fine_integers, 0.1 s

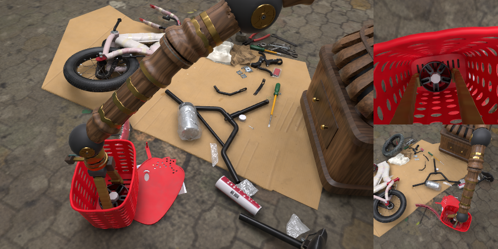R 1033 330 43, -8 -1 -100, 7 -100 0, 112. Camera 759 865 1033, 3 -67 -74, -100 -6 1
103282,32977,4254,31344,1094,-1314,11183

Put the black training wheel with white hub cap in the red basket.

103229,32976,3974,31338,1094,-1316,9589
